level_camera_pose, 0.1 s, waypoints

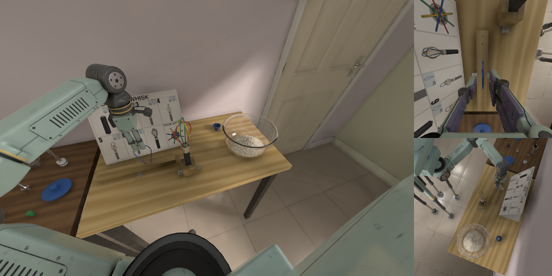R -267 384 378, 0 100 0, 32 0 -95, 26. Base. Camera 542, 0 69 73, 100 0 0
R433596345500600500532500405026 B500500500

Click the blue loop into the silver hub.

R433596345500600500532500405012
